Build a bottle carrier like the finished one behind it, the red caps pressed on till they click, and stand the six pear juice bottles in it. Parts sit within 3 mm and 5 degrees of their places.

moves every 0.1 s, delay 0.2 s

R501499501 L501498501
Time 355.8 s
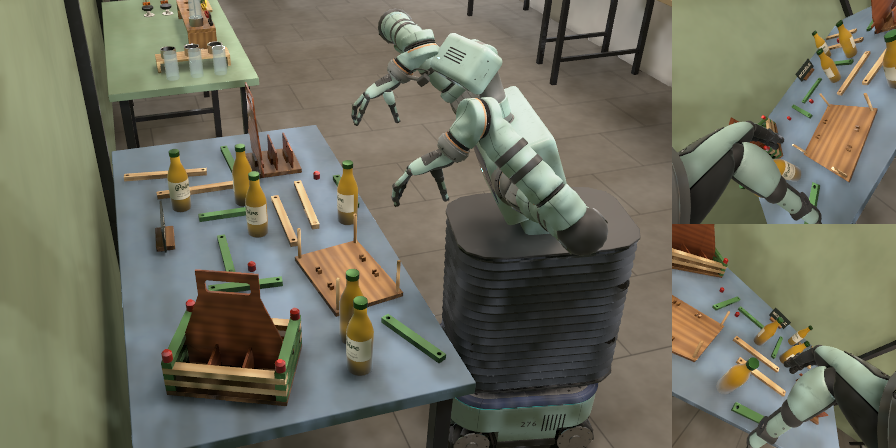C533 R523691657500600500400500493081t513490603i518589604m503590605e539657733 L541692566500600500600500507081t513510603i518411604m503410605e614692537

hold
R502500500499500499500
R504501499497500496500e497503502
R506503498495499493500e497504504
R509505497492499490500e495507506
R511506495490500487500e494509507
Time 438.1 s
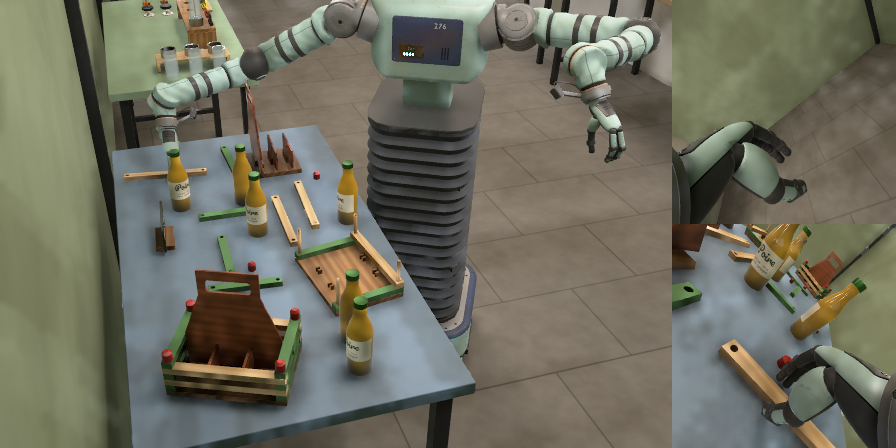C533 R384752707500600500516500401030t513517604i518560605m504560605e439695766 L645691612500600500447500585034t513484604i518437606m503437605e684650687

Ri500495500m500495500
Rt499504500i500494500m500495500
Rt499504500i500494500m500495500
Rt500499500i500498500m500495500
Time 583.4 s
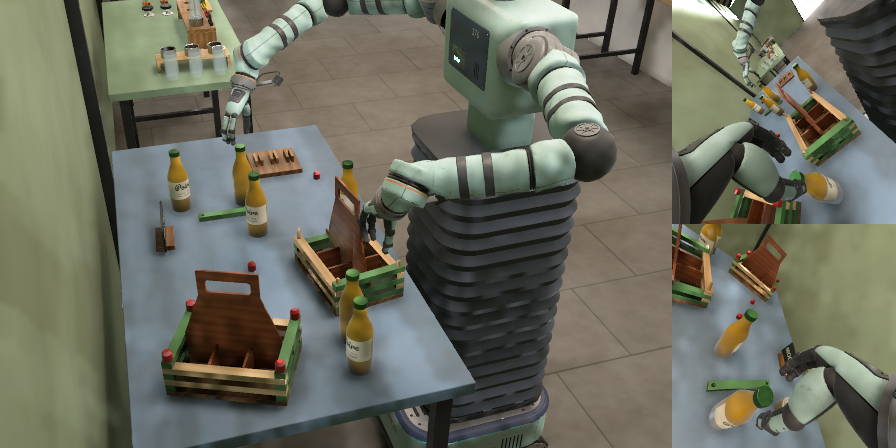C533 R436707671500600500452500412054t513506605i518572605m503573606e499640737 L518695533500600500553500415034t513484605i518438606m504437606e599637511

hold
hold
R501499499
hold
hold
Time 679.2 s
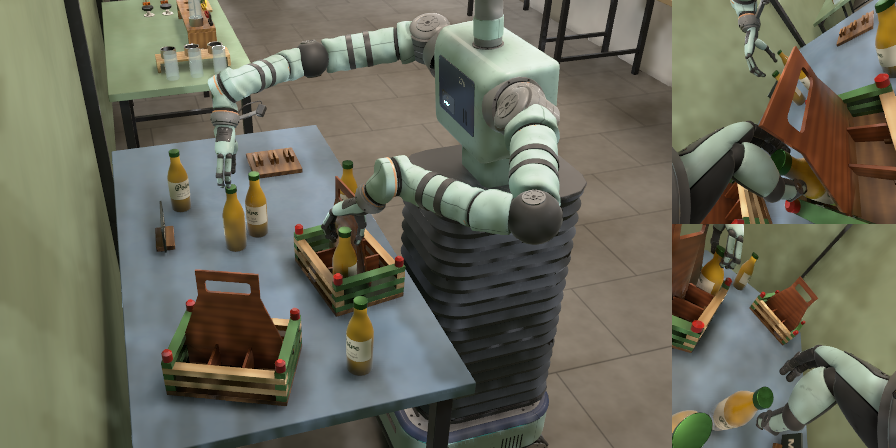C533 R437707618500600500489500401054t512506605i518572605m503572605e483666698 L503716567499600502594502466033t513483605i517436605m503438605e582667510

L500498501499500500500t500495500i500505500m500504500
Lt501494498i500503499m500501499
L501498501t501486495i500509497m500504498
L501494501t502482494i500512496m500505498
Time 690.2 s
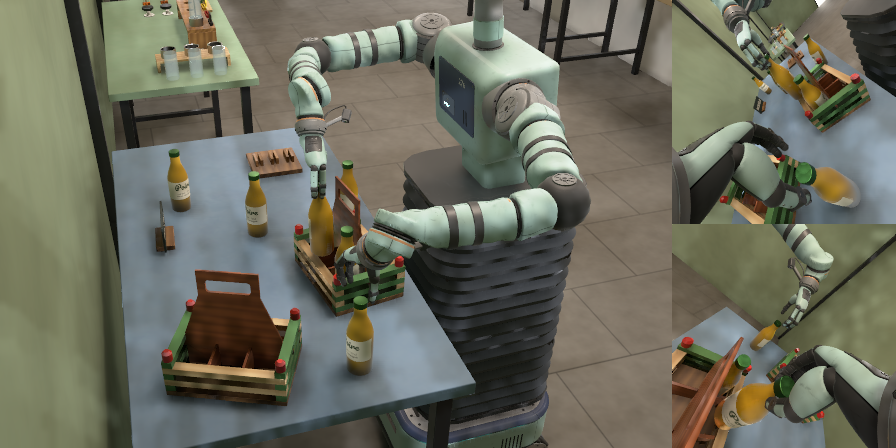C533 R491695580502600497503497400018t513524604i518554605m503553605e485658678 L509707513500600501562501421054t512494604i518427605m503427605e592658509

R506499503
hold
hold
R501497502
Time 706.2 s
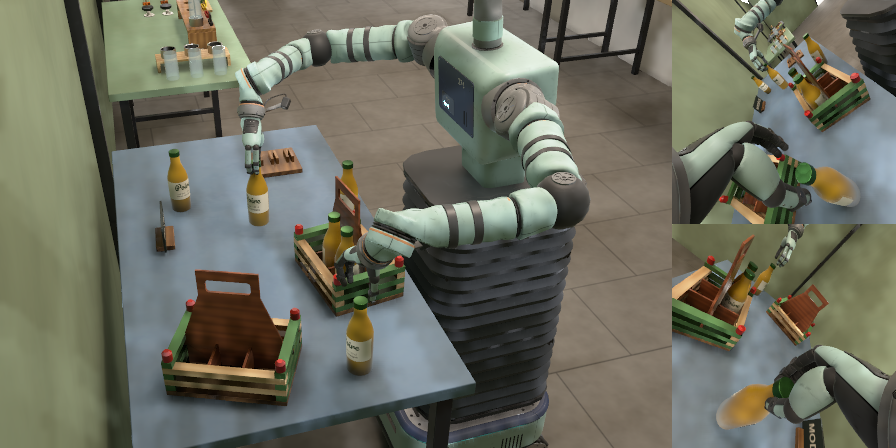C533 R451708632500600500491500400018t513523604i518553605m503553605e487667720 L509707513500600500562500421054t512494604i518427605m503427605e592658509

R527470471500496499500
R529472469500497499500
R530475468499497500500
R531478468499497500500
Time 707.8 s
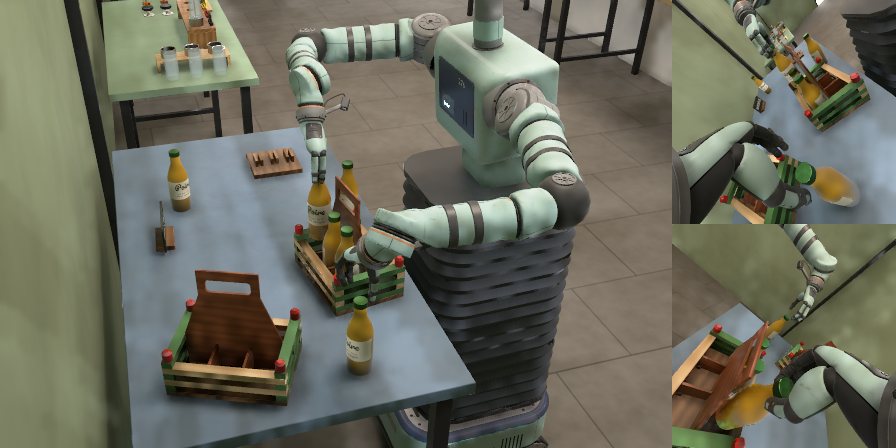C533 R489695597501600499505499400018t513523604i518553605m503553605e482657693 L509707513500600500562500421054t512494604i518427605m503427605e592658509

hold
hold
hold
hold
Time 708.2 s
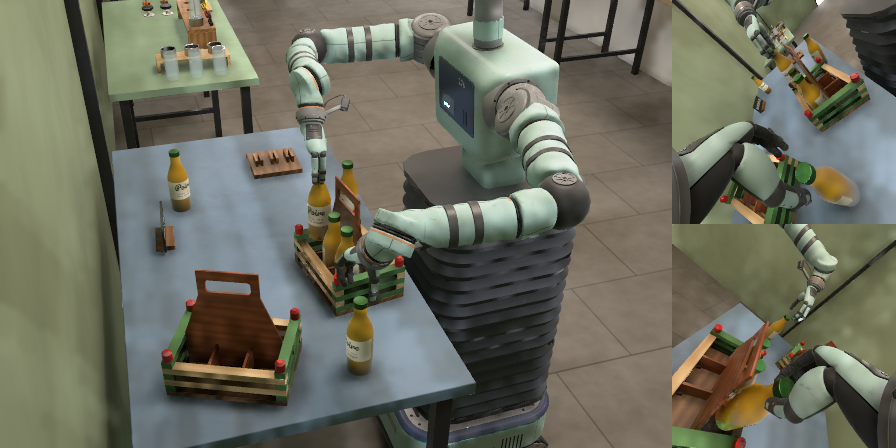C533 R489696597501600499505499400018t513523604i518553605m503553605e482658693 L509707513500600500562500421054t512494604i518427605m503427605e592658509

R501503502
R502510502
R503516502
R503520503
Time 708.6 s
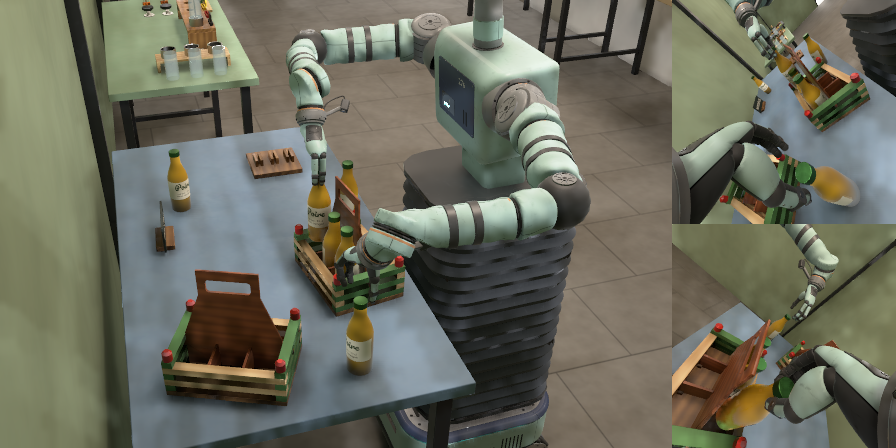C533 R489697597501600499505499400018t513523604i518553605m503553605e482658694 L509707513500600500562500421054t512494604i518427605m503427605e592658509

R502522503
R502522502
R502518502
R502514502
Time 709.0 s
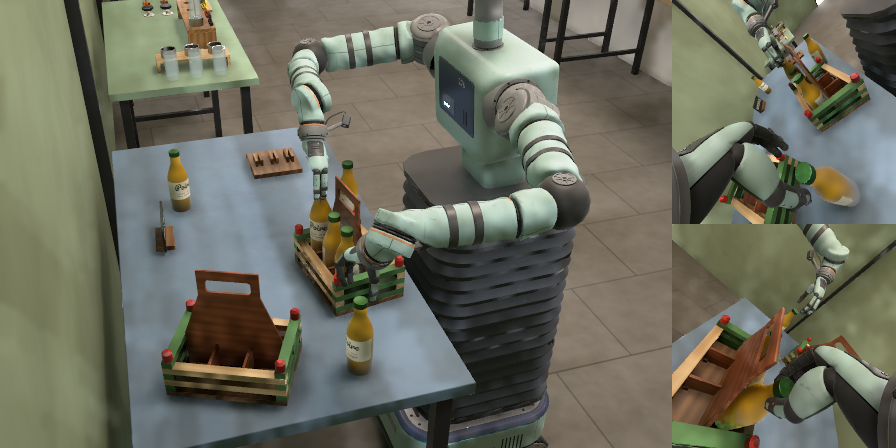C533 R489707597501600499505499400018t513523604i518553605m503553605e483664694 L509707513500600500562500421054t512494604i518427605m503427605e592658509

R501509501
R501504501
R501502501
R501501502
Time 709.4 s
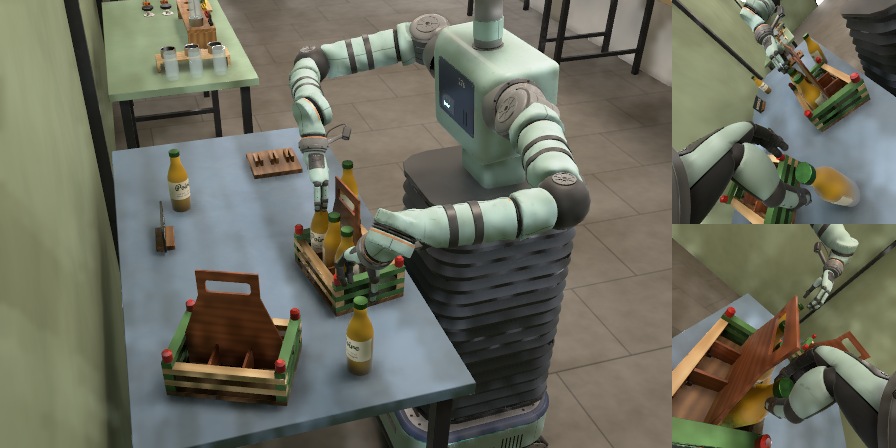C533 R490714597501600499505499400018t513523604i518553605m503553605e484670694 L509707513500600500562500421054t512494604i518427605m503427605e592658509

R501501502
R500500501
R500500501
hold
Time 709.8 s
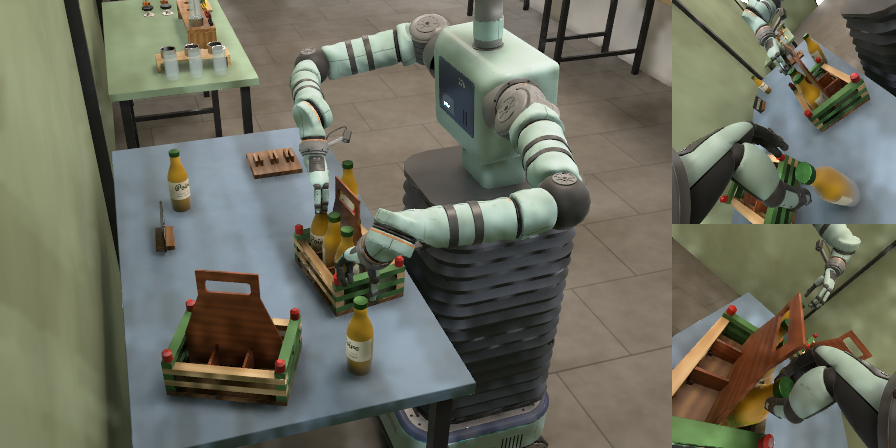C533 R490715597501600499505499400017t513523604i518553605m503553605e484670694 L509707513500600500562500421054t512494604i518427605m503427605e592658509

hold
R500501502t501511497i500492498m500497499
Rt500504499i500497499m500499499
R501501502t500499500i500501500m500501500
Rt500498500m500501500
Rt500498500i500502500m500502500
Rt500498500i500502500m500503500
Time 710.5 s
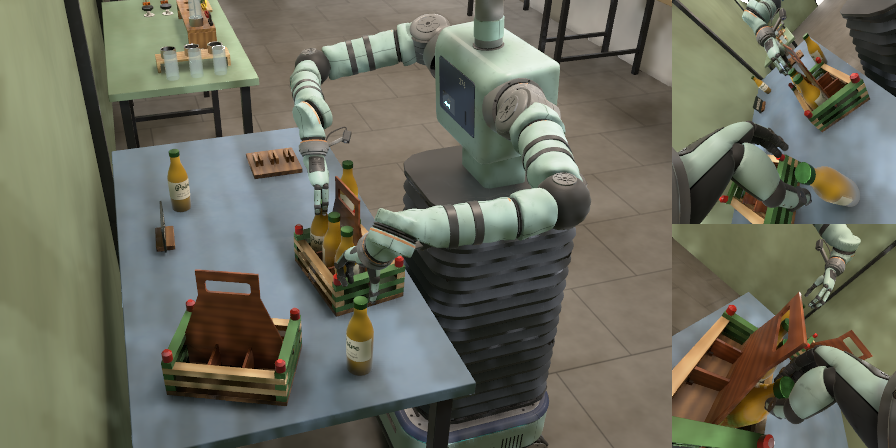C533 R490715597501600499505499400019t513523604i518554605m503554605e484671694 L509707513500600500562500421054t512494604i518427605m503427605e592658509

Rt500494500i500506500m500507500
Ri499509499m500508500
Ri500507500
Ri500503500
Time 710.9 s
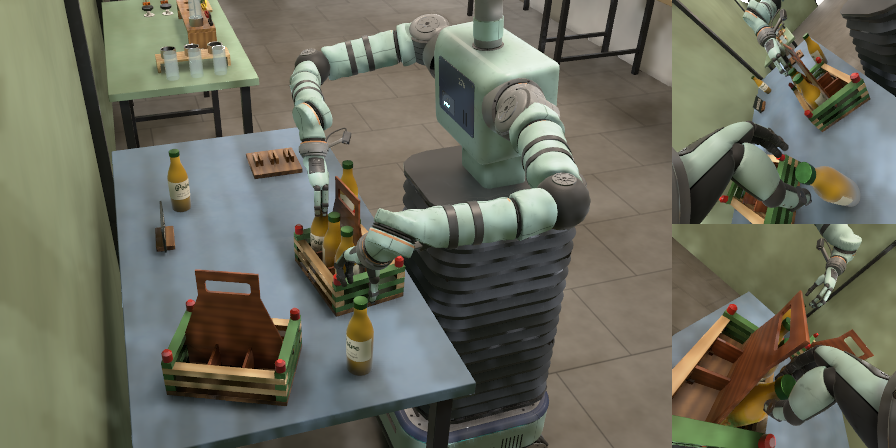C533 R490716597501600499505499400025t513520604i518558605m503557605e484671694 L509707513500600500562500421054t512494604i518427605m503427605e592658509

R500497501 L501500501t500496500i500503500m500503500
R500489501 L501506502t500491500i500509500m500508500
R501481501 L502513502t500487500i500512500m500512500
R501479501 L502519502t500488500i500512500m500512500
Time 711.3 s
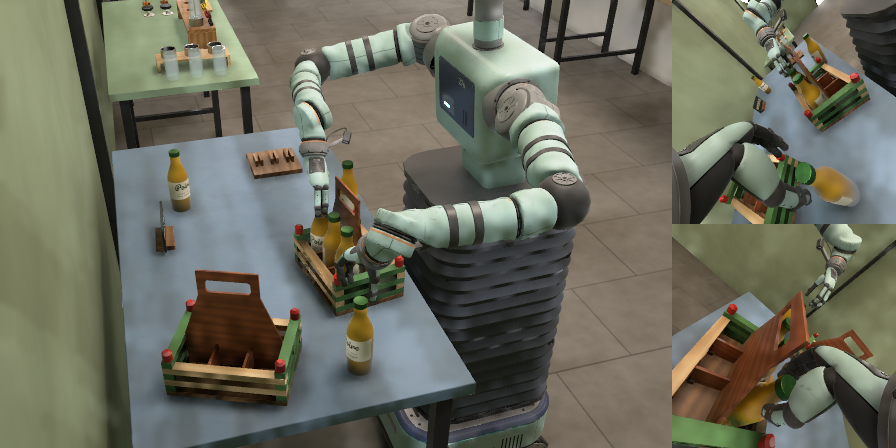C533 R490716597501600499505499400036t513516604i518564605m503563605e484671694 L509707513500600500562500421053t512493604i518428605m503428605e592659509

R501480501 L502521501499500500500t500490500i500512500m500512500
R501487501 L501516501t500498500i500501500m500502500
L500508501t501493499i500505499m500502500
R501498502 L501503502t502483495i499512496m501505498
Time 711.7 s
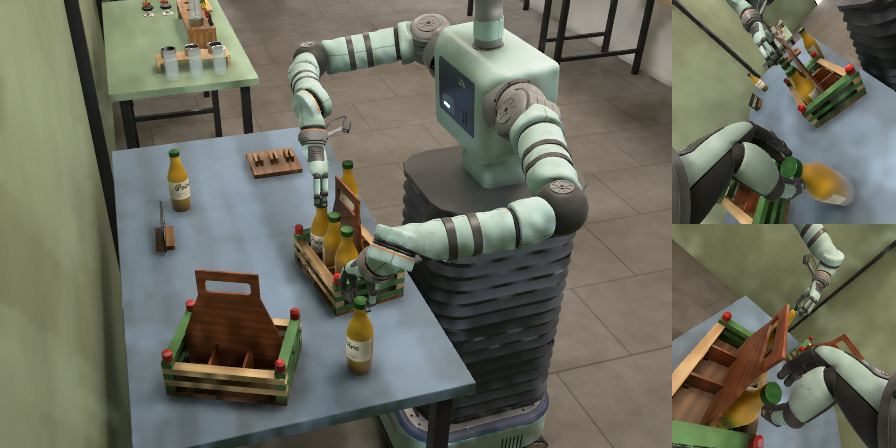C533 R490708597500600499505499400036t513516604i518564605m503564605e483666694 L509716513500600500562500421026t512480605i518442605m503441605e592663509

R501499502 Lt503474490i499519494m501510497
Lt502480493i499515496m500507498
Lt502480493i500515495m500506498
Lt502483495i500513496m500504499
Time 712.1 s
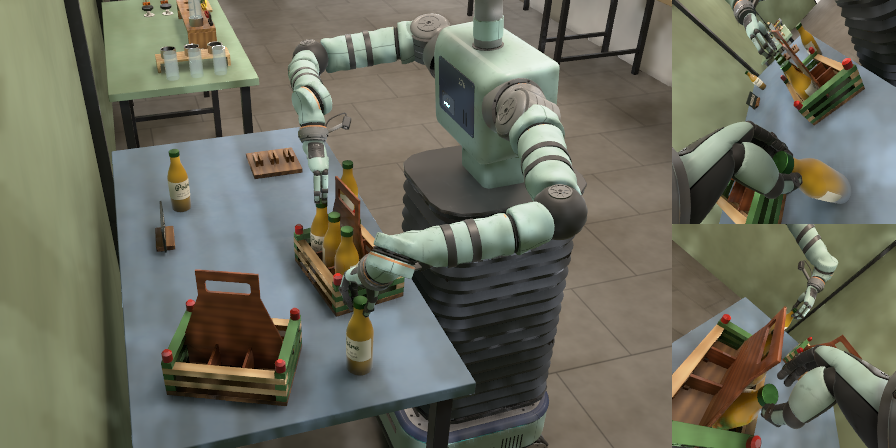C533 R490707597501600499505499400036t513516604i518564605m503564605e483665694 L509718513500600499562499421017t513475604i517445605m504446604e591664509

Lt502486495i500512496
Lt502487496i499510497m500503499
L500498501t502488496m500502499
L500494501i499509497
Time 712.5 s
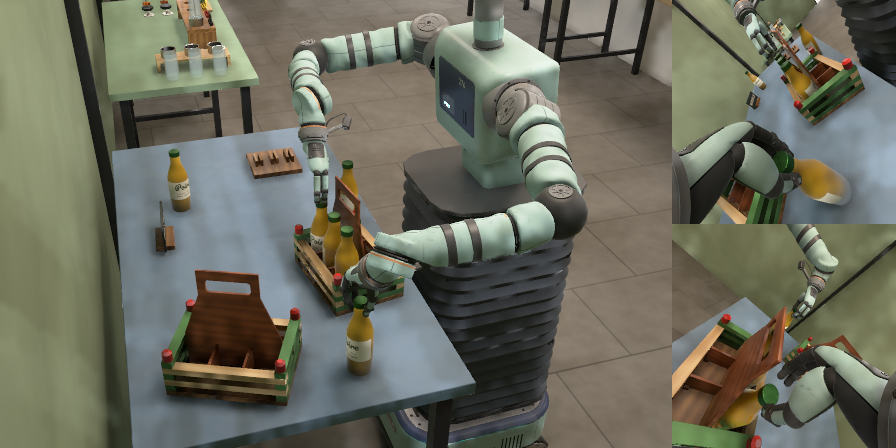C533 R490707597501600499505499400036t513516604i518564605m503564605e483665694 L509718513500600499562499421017t512475604i518445605m503446604e591664509

L501490502
L501491502
Lt502485496i499511497m500503499
Lt502483494i499513496m501504499
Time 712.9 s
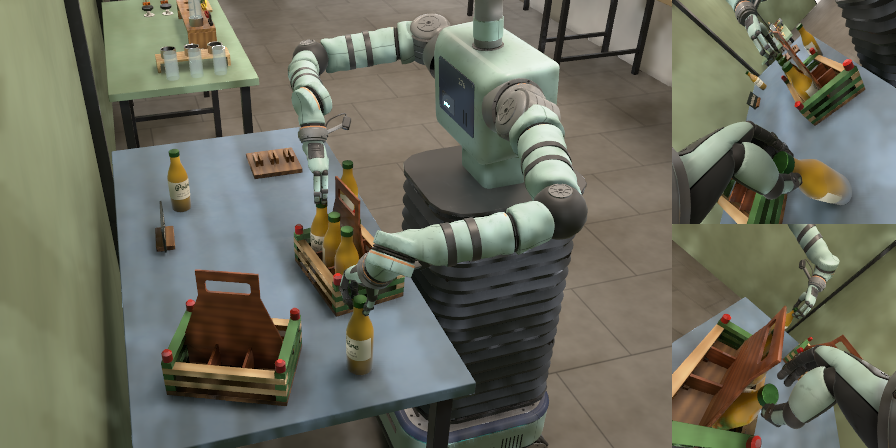C533 R490707597501600499505499400036t513516604i518564605m503564605e483665694 L509717513500600500562499421017t513475604i518445605m503446604e591663509

Lt502482493i499514495m501505498
Lt503482494
Lm500505498
Lt504482494
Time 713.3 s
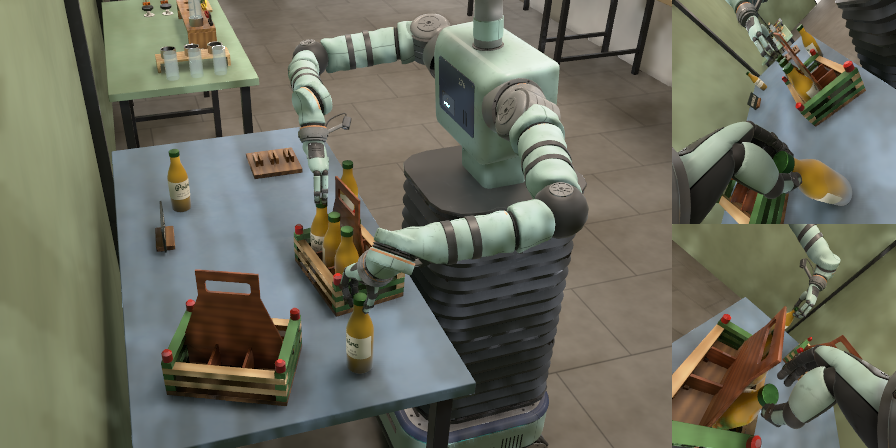C533 R490707597501600499505499400036t513516604i518564605m503564605e483665694 L509716513500600499562499421017t513475604i518445605m504446605e592663509

hold
hold
Lt502482494
hold
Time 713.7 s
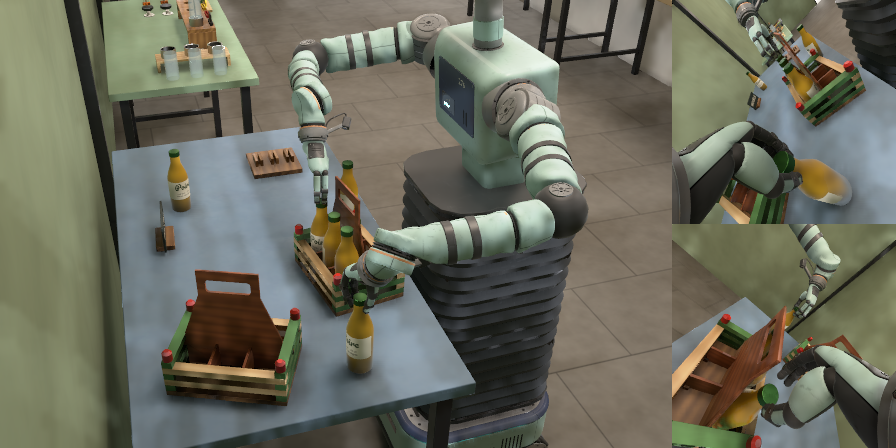C533 R490707597501600499505499400036t513516604i518564605m503564605e483665694 L509716513500600500562499421017t514475604i518445605m503446604e592663509

hold
hold
hold
hold
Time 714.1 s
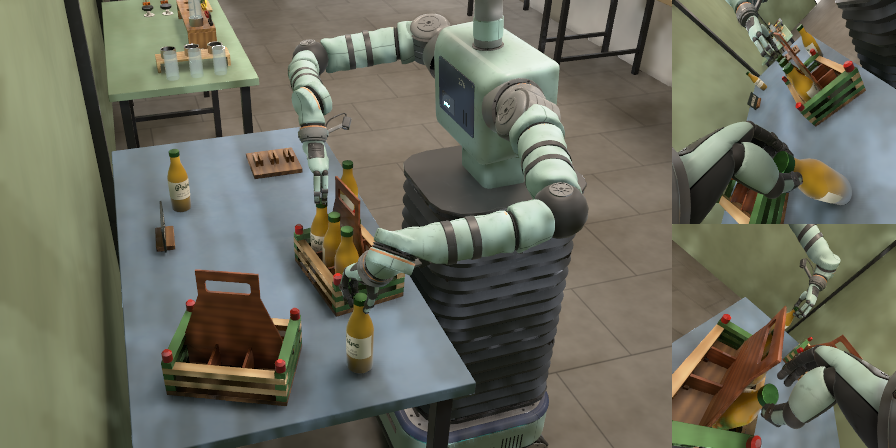C533 R490707597501600499505499400036t513516604i518564605m503564605e483665694 L509716513500600499562499421017t514475604i518445605m503446604e592663509

Le498512501
Le500523503
L501497502e498526504
Le497526505
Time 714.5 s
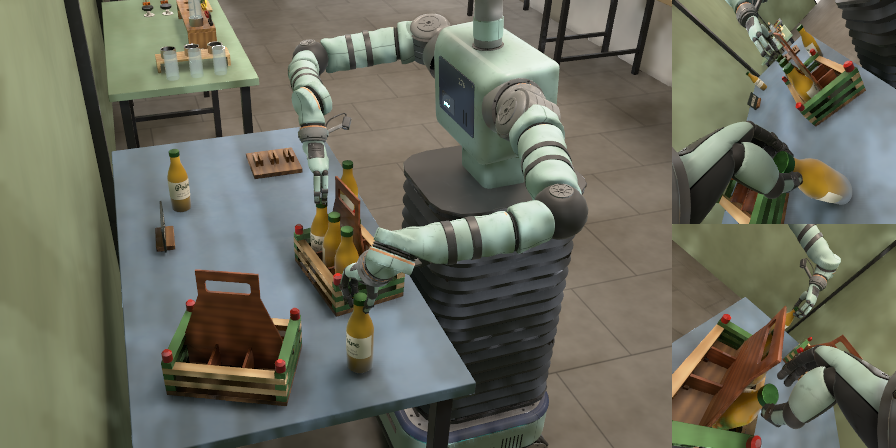C533 R490707597501600499505499400036t513516604i518564605m503564605e483665694 L509716513500600499562499421017t513475604i518445605m503446604e592665509

L501497501
Le497509502
hold
hold
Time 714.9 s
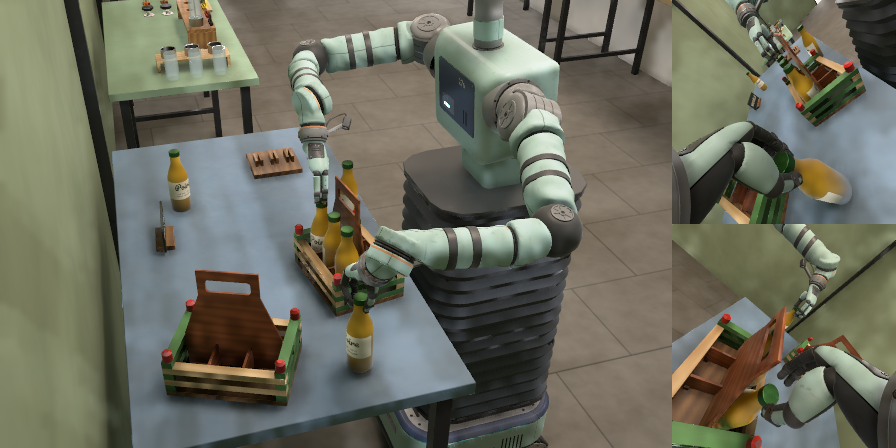C533 R490707597501600499505499400036t513516604i518564605m503564605e483665694 L509716513500600500562500421017t513475604i518445605m503446604e592674511

L501497502
R501498502t500498500i500502500m500502500
R500491502t500492500i500507500m500508500 L501493502
R498482503t500491500i500509500m500509500 L501488502
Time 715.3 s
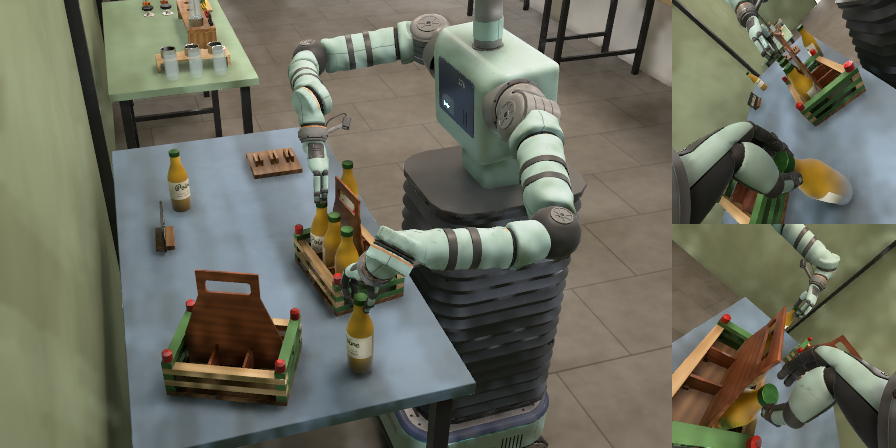C533 R490707597501600499505499400036t513516604i518564605m503564605e483665694 L509716513500600499562499421017t513475604i518445605m503446604e591675511

R493478507500503501500 L502478502500501500500
R487479512500506501500 L503467503500502500500
R478486519500509501500 L505458506500502500500
R469493525500513501500 L507453510500503500500
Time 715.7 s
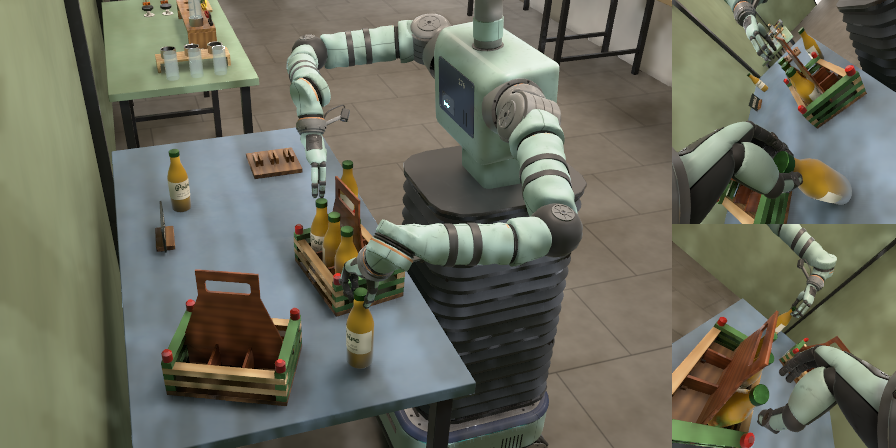C533 R488701598500600499503499400051t513508604i518572605m503572605e482661695 L509712513500600500561499421017t513475604i518445605m503446604e592673510

R463497529501516502500 L512453516500503500500
R460500531501517502500 L519457522500503500500
R459501531501518502500 L525466529501504501500
R458501531501518503500 L529475535501504501500
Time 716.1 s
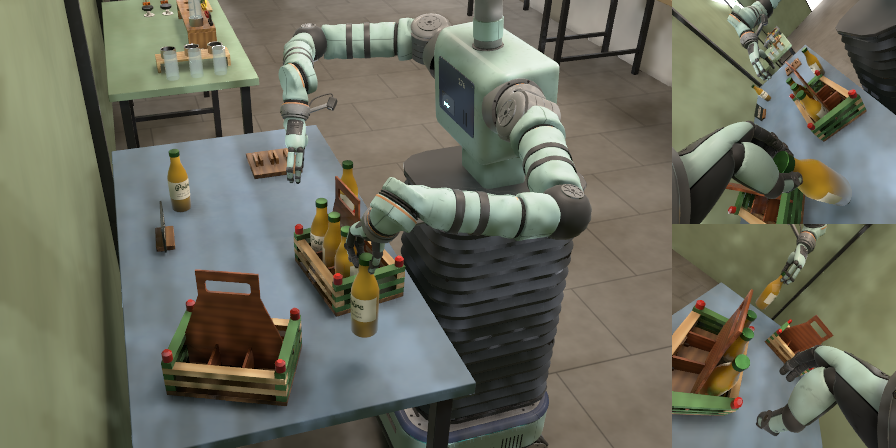C533 R475698608498600500485499401054t513507604i518573605m503573605e483657705 L512694517500600499558499419017t513475604i518445605m503446604e594662509

R458501531501518503500 L529484541501504500500
R458501532501518502500 L527490546501504499500
R458502532501518502500 L521493550501503499500
R458502531501518503500 L514494552501503500500
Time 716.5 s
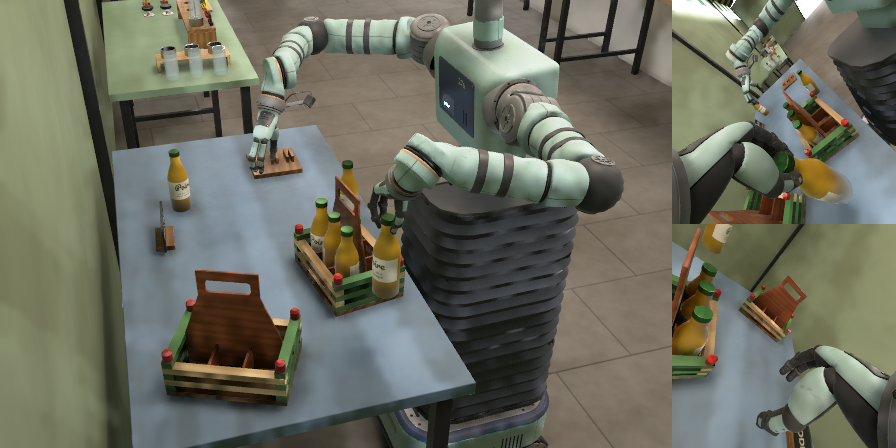C533 R456699621495600502459500409054t513507604i518573605m503573605e484656714 L523683531499600499553500415017t513475604i518445605m503446604e605650510

R458501531502518503500 L505495553501504500500
R458501531502518502500 L497495553502504500500e477494497
R458501531502518502500 L491500548502503501500e467516493
R458501530502518502500e500498497 L488506544501503501500e457531493
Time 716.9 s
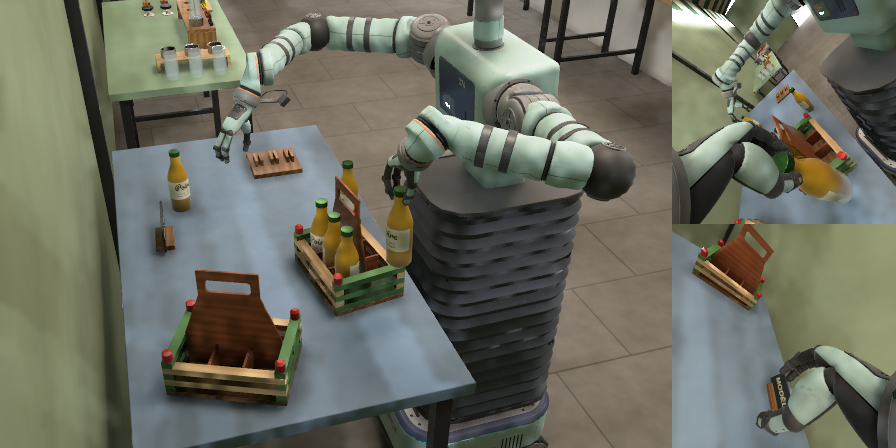C533 R437700635493600505435500424054t513507604i518573605m503573605e485656718 L529681553499600499549499413017t513475604i518445605m503446604e607645511

R458501530502518502500 L487513535501503501500e458532497
R459501530502517502500 L487520525501503501500
R462499528502516502500 L489522515501502501500
R465500526502516502500 L492521508500502501500
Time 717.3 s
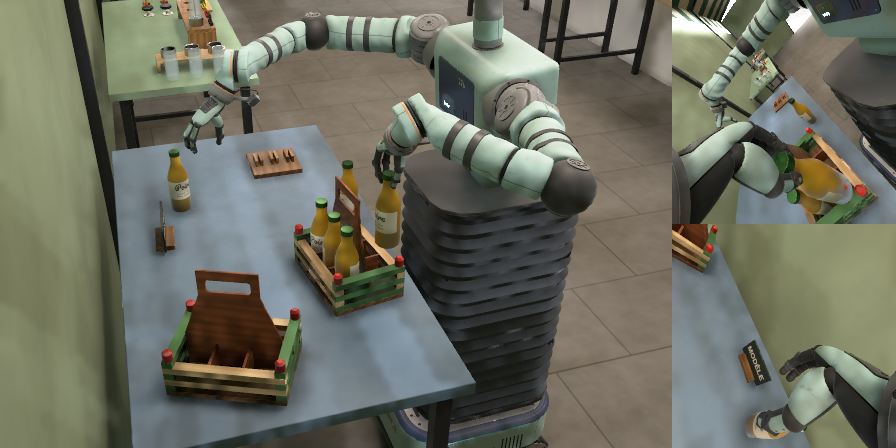C533 R415701650494599510415501447054t513507604i518573605m503573605e484655715 L523686572499600500545501410017t513475604i518445605m503446604e588657509

R469502522502514501500 L495516503
R474505518502512501500 L498510501
R482509513501508501500 L500504500
R490512508501504501500
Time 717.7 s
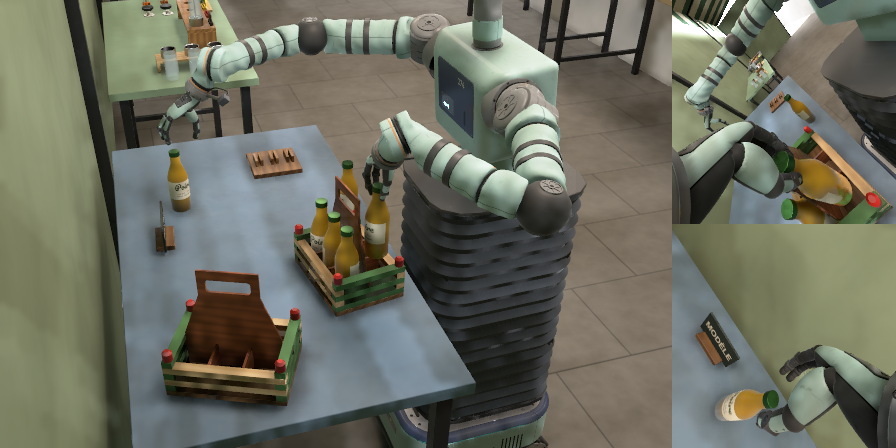C533 R401702660496599514406501465054t513507604i518573605m503573605e483656709 L520694575499600500542501409017t513475604i518445605m503446604e585663509

R496509504
R499503502
hold
hold
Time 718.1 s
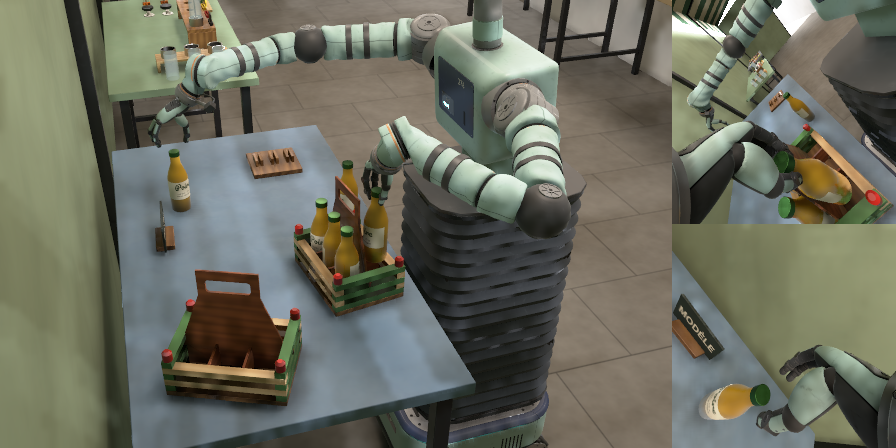C533 R395707664497599515404501473054t513507604i518573605m503573605e482659703 L519696575498600500542501409017t513475604i518445605m503446604e585664510

hold
hold
hold
R502498501
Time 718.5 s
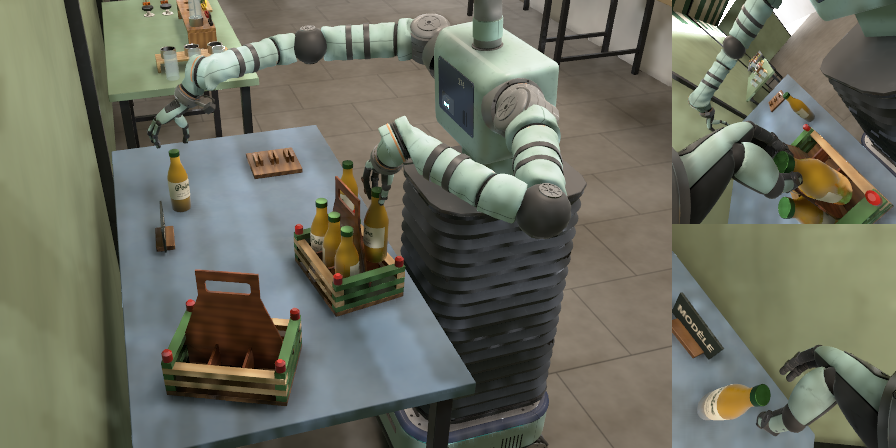C533 R395707664496599516404501473054t513507604i518573605m503573605e482659703 L519696575498600500542501409017t513475604i518445605m503446604e585664510

hold
hold
L500503501
L500510500
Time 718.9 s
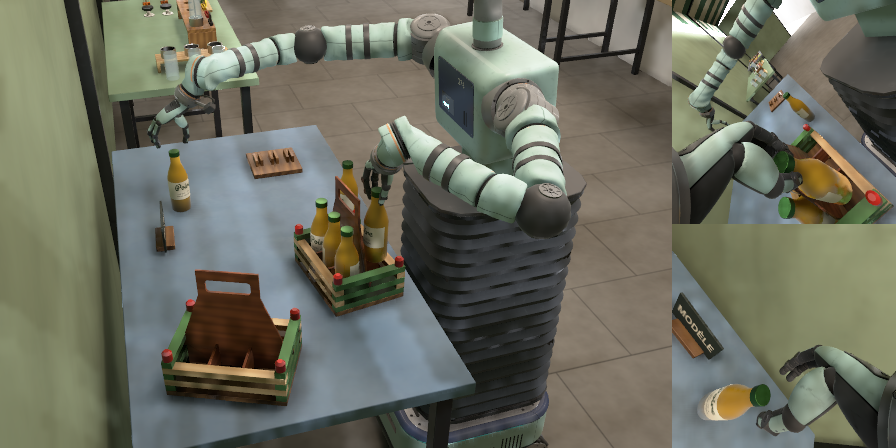C533 R395707664496599516404501473054t513507604i518573605m503573605e482659703 L519696575498600500542501409017t513475604i518445605m503447604e585664510

L500516499
L500520499
L500522499500500500500
L500521499
